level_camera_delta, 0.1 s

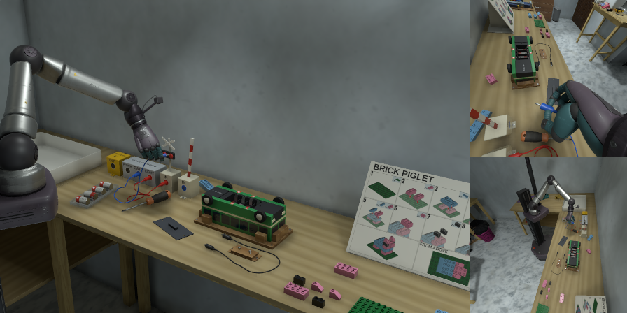R -262 745 1824, 29 91 29, 38 17 -91, 1, tips 18 35 106, 18 57 108, 6 45 62, -10 43 56, -22 41 51. Base. Camera 943, 0 37 93, 100 0 0

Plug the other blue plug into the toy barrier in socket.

R517570519505471503499t503522486i505479485m500499501r500500500l501499501 B500500500
